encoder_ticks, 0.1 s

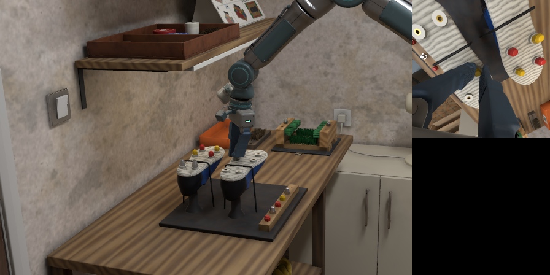R joints 14 48 86 -4 37 138, 678 -166 990, 14 -7 -99, 51 -85 14, 12. Torso joints 303. Camera 476 1542 1557, 16 -94 -29, -99 -15 -5
2202,2599,3021,2007,2469,3616,12,303

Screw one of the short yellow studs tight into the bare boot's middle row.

2200,2604,3018,1984,2483,3956,9,302
